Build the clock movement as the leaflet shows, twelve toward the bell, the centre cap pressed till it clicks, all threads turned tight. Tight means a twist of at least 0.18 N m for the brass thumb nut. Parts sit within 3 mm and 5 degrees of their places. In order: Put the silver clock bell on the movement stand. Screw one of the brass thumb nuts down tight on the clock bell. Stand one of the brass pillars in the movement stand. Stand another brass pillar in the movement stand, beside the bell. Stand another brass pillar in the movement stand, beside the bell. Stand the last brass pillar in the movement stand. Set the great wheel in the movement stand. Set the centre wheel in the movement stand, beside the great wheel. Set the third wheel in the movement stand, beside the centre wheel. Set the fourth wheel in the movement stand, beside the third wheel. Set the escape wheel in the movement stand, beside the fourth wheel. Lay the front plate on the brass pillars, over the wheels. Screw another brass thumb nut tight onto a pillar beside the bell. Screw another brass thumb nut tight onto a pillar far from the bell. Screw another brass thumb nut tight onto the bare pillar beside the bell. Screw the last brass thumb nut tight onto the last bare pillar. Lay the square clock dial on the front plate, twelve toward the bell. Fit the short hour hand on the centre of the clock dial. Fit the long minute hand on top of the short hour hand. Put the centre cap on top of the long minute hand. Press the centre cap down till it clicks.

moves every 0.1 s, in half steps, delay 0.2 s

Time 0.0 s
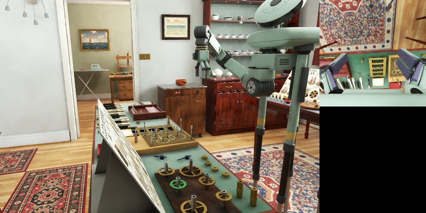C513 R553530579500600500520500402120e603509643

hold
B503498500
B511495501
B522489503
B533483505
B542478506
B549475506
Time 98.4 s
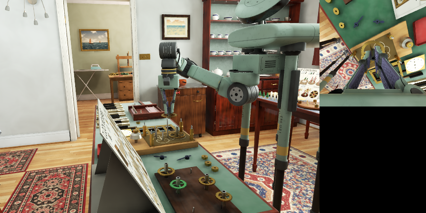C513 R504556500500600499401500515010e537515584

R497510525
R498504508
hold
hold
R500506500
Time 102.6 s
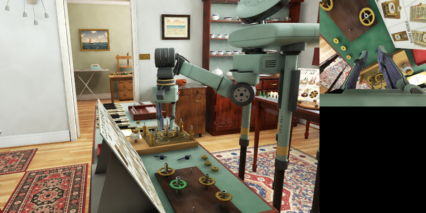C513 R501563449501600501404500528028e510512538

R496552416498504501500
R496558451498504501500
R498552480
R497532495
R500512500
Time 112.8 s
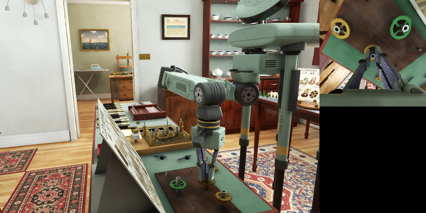C513 R531586411500600500417500555011e507523498

R496398509500498500500
R488388531500492500500
R476390557500486500500
R462414588502478499500e496480586
R452446610502470499500
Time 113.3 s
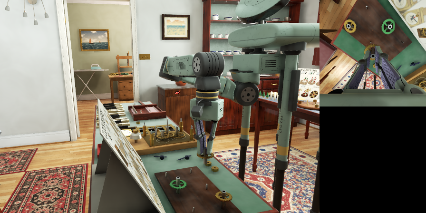C513 R528561417499600499414500551011e509511505

R446476624502468499500
R443492630502466499500
R446500631502466499500e509526628
R444502629502466499500e525510627
R444502629503466501500e538502626
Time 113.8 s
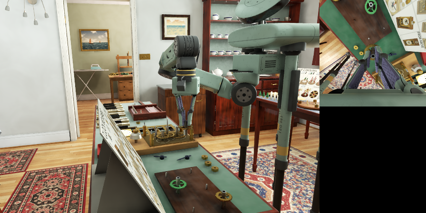C513 R515554448500600499403500525011e508515536

R446502631503466501500e550498622
R446502631502466499500e556504616
R444502632502466499500e562502607
R445508626500466500500e569496596
R448518622501468502500e567504584
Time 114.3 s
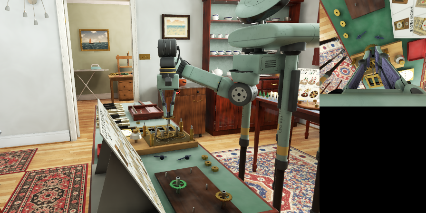C513 R501554482500600499400500494011e521516567

R455532604501472502500e558506565
R465546582503478501500e546508549
R479552550503486501500e527512530
R490548522
R499530505500498500500
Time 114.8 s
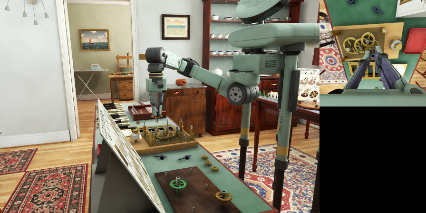C513 R491563506500600500404500473011e535518583

R500510500
hold
hold
R500506500
R500512500
R500516500
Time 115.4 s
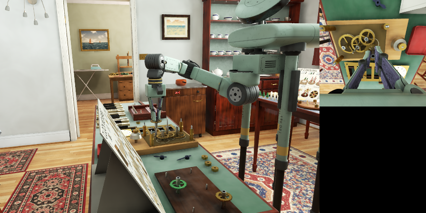C513 R490567507500600500404500472011e535520584

R500514500
R500508500
hold
R500500500
hold
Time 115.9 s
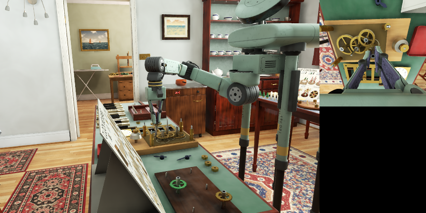C513 R490570507500600500404500472011e535522585

R500502500
R500516500
R500534500
R500544500
R500544500
R500536500
R500526500500500500511
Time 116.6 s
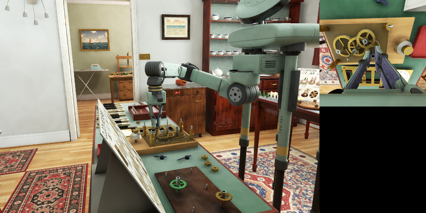C513 R490577507500600500404500472011e534525585

R500512500
hold
hold
R500496500
R500476500
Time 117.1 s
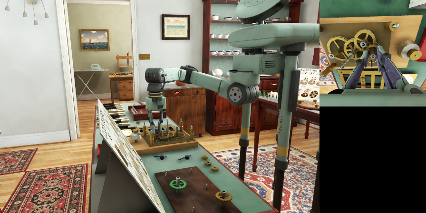C513 R490582507500600500404500472022e534527586

R501452497
R509428480500502500500
R518414456500504500500
R532434420500506500500
R542462391500508500506
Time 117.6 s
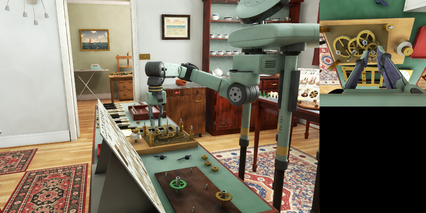C513 R492570504500600500404500473022e533519582

R550486374500510500500
R551494371500512500500
R553500370500512500500e442480400
R553502370499510498500e437504391
R550502374497510499500e448502386
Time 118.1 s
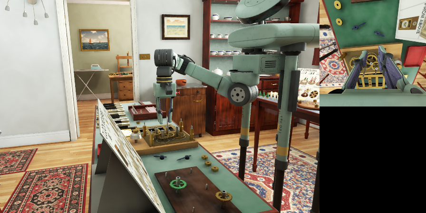C513 R503562475500600501402500481028e519510560

R550500377497510499500e460496384
R553500370498512501500e462510371
R550502374498512501500e473512369
R549502372498510501500
R550500377498510501500
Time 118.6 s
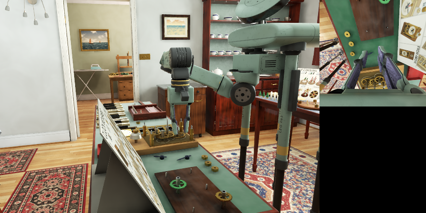C513 R517563442500600501400500491028e508511527

R552500373497510499500
R550502374497510499500
R550508374498510501500
R547518383498510501500
R538536400498508501500
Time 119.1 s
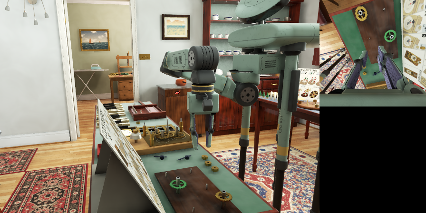C513 R530563409500600500400500500028e512509493

R527552425498506501500
R514556454497504499500
R505550481
R498530497
hold
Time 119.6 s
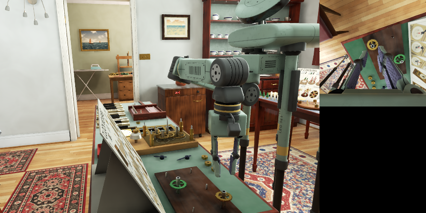C513 R538573389500600500400500506028e517515476

hold
hold
R498524501
R500546500
R500554500
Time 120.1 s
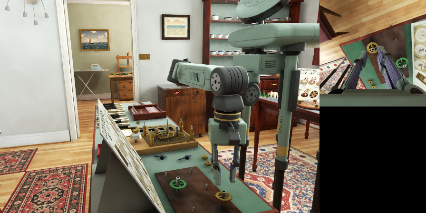C513 R538577388500600499400500506028e517517477

R500542500500500500472
R500524500
R500508500
hold
hold
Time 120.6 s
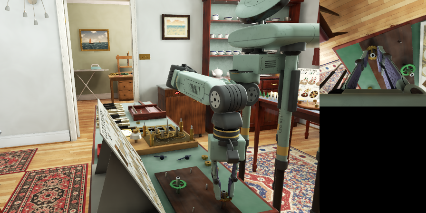C513 R538587388500600500400500506015e516521476

hold
hold
hold
R500496500
R500480500
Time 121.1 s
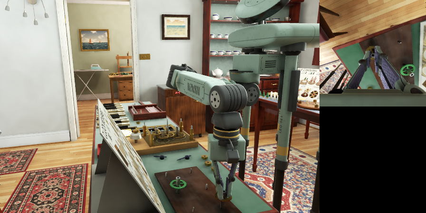C513 R538587388500600500400500506010e516521476

R500458500
R499432503
R497410507
R491394524
R483390545
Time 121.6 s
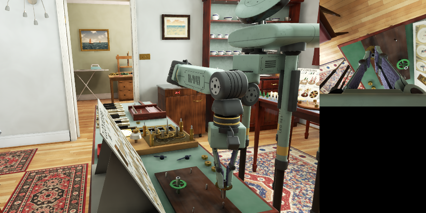C513 R538573389500600499400500506010e517515477

R472408573
R463436597e471486587
R455466616e459514602
R451488620e463518613
R450498626e473512621
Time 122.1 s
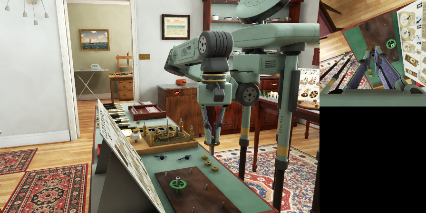C513 R530553409500600499400500506010e512508496

R453502624e484512621
R453502624e492516619
R451502625e506506627
R451502625e517502625
R453502624e522512622
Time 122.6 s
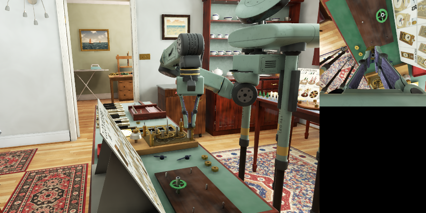C513 R518552441500600499400500506010e509511529

R452502622e526524613
R451502625e531530610
R452502627e544518609
R451502625e562496607
R452502622e569488596
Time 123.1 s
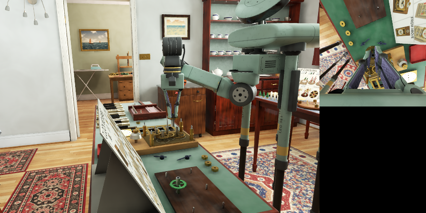C513 R505553473500600499400500506010e517515560

R451502625e566504586
R454508621e569500575
R456520613e565500566
R462534595
R471546571501500502500
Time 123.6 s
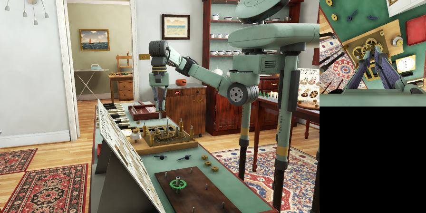C513 R493555504501600499400501506010e535515582

R482552544
R492546519
R499528505
R500510500
hold
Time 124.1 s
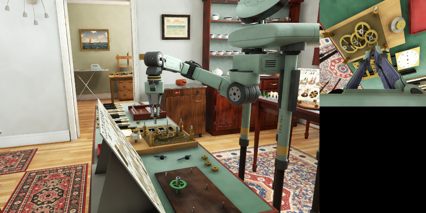C513 R489566515500600500400500506010e539522588

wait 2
R500506500
R502512499
R502516499
R500514500
hold
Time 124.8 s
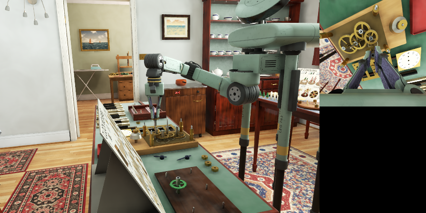C513 R489567515500600500400500506010e539523589

hold
R500500500
hold
R500502500
R500516500
R500532500
R500544500
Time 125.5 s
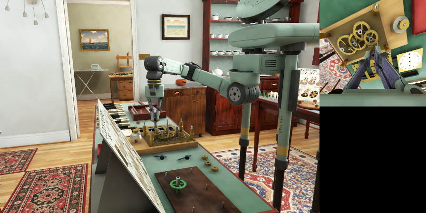C513 R489569515500600500400500506010e539524589

R500544500
R500536500
R500526500500500500512
hold
hold
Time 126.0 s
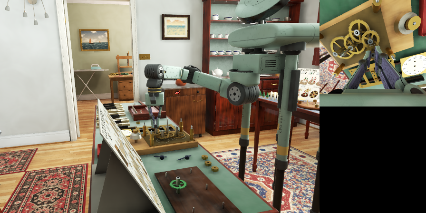C513 R489579515500600500400500506010e539529590

hold
R500496500
R500476500
R500452504
R500426528500494500500
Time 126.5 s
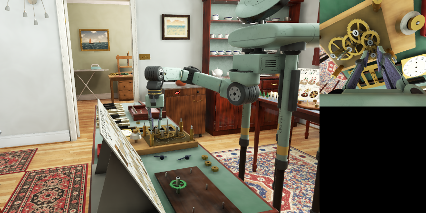C513 R489580515500600500400500506022e539528590

R499418561500486500514e551444518
R500438600500476500500e573462536
R500474624500470500500e583482541
R499512634500468500500e587502544
R499540619502472499500e571520537
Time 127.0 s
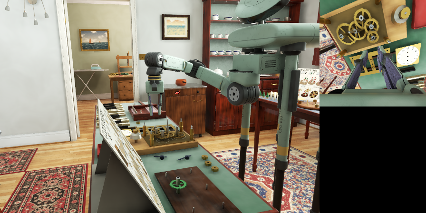C513 R489563530500600500400500494033e553519596

R501564588502478499500
R500578554500486500500
R498574524
R499558510
R501534502
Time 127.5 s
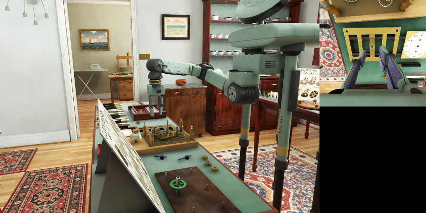C513 R489577553500600499403500475036e564529603

R500512500
hold
hold
R502516499
R502532499
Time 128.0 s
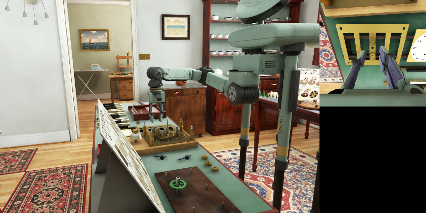C513 R489583554500600500403500474036e564531604

R500546500
R500548500
R502540499502500499500
R500528500502500499473
R500516500
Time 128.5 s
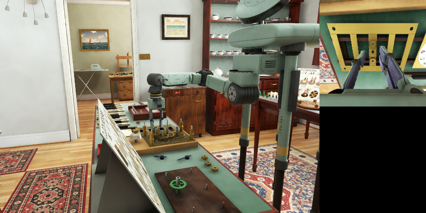C513 R489593554500600500403500474036e564535604

hold
hold
hold
hold
hold
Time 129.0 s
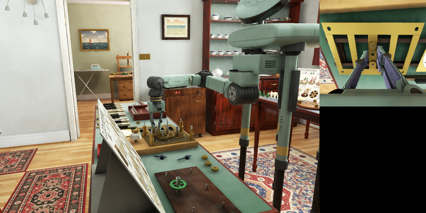C513 R489595554501600500403501474022e564536604

hold
R500496500
R500480500
R500456500
R501424497
R502396492
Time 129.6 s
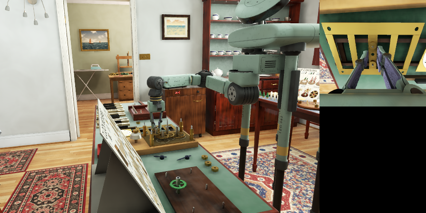C513 R489593554501600500403501474022e564534604

R507382473501498502500
R517392450
R525418422500496500500
R532442402
R536470385500496500500
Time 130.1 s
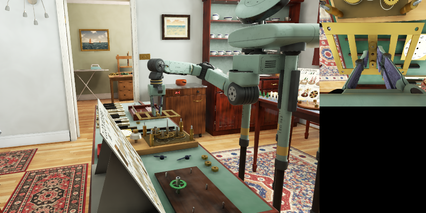C513 R492568547500600501404500474022e561521600

R538488384500496500500
R535498388497494499500
R530502403497496499500
R523506430
R514510457500498500500
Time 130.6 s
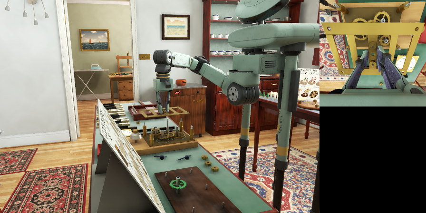C513 R501562518500600500405500470022e549513592

R506508483
hold
hold
hold
R500502500
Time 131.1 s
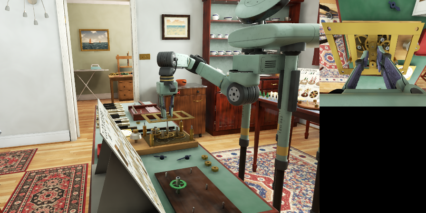C513 R503565510500600501405500469022e545513589

R500508500
R500512500
R500512500
hold
hold
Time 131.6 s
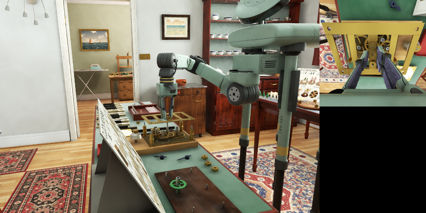C513 R503567510500600500405500469022e545514590

hold
R502512499
R502526499
R502528499
R500518500
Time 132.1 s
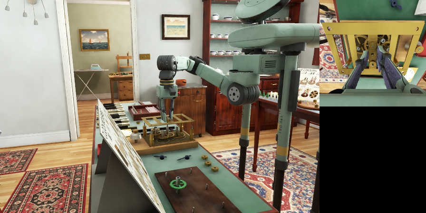C513 R503571510500600500405500469022e545515590

R500514500
R500516500
R500516500
R500514500
R500508500
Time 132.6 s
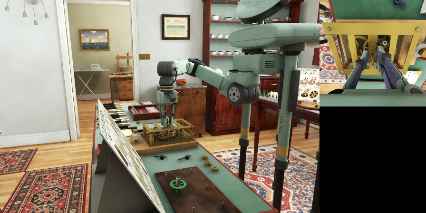C513 R503576510500600500405500469022e544517590

hold
hold
hold
R500500500500502500510
R500500500500502500507
hold
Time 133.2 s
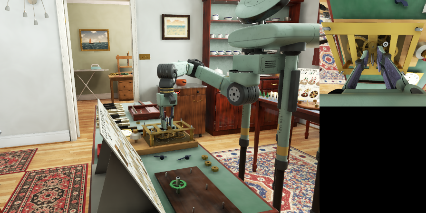C513 R503577510500600500405500469022e544518590

hold
R502488499
R502464499
R509442488500498500500
R521430464500496500500
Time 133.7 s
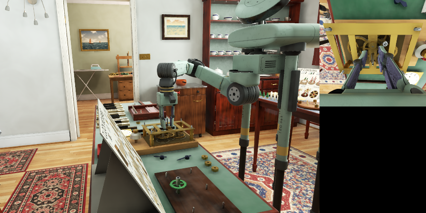C513 R503574510500600500405500470029e544517590

R541442433500494500508
R559468404500494500500e442482446
R571490385500492500500e422492428
R575500376499490498500e406508409
R576502378499490498500e414498395
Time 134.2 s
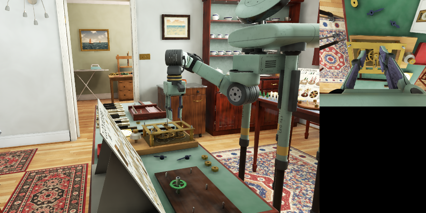C513 R515563491499600501406500465037e534510579

R576500378499492498500e419496381
R573504381500492500500e427498371
R576514378497490499500e431514357
R569532389497492499500e441528363
R558552409497494499500e459528382
